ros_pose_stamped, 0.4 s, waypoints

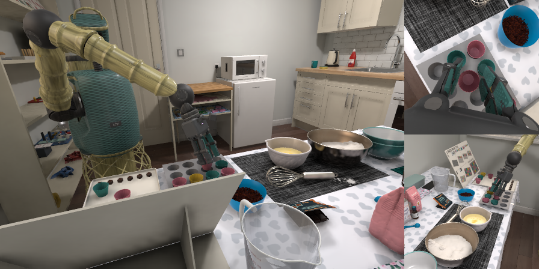R 838 164 80, 37 19 -91, 45 -89 0, 46. Base. Camera 1374 -229 424, -77 53 -37, 58 81 -5
pose: {position: {x: 0.8378, y: 0.1643, z: 0.0797}, orientation: {x: -0.951, y: -0.226, z: -0.207, w: 0.049}}
gripper: {position: 0.0459}
base: {forward: 0.0000, left: 0.0000, turn_left: 0.000}

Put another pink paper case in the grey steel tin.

pose: {position: {x: 0.8375, y: 0.1650, z: 0.0566}, orientation: {x: -0.950, y: -0.226, z: -0.208, w: 0.049}}
gripper: {position: 0.0561}
